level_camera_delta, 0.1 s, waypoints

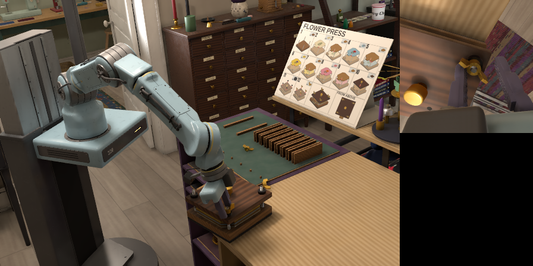R 2 691 1024, 25 96 -9, -35 0 -94, 34. Base. Camera 788, -4 42 90, 100 10 0

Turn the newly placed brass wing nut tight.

R500500499500500499466 B500500500
